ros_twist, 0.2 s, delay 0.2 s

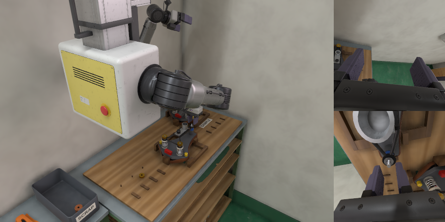R 562 5 162, 0 0 -100, -1 100 0, 27. L 624 128 691, 82 -42 -39, -20 -85 49, 94. Base. Camera -518 -653 972, 68 53 -51, 61 -79 -1

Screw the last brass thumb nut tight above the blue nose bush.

right_twist: {linear: {x: -0.178, y: 0.018, z: 0.118}, angular: {x: 0.00, y: -0.02, z: 0.18}}
right_gripper: {position: 0.042}
left_twist: {linear: {x: 0.000, y: 0.000, z: 0.000}, angular: {x: 0.00, y: 0.00, z: 0.00}}
left_gripper: {position: 0.094}
cmd_vel: {linear: {x: 0.000, y: 0.000}, angular: {z: 0.00}}
